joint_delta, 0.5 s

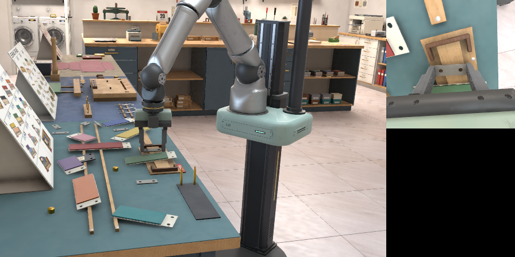R joints 8 37 4 103 -4 40 -44, 556 -39 23, 0 0 -100, -68 73 1, 56. Torso joints 530. Camera 1545 837 471, -78 -57 -28, -60 80 4

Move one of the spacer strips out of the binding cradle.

R533555487362484578463495
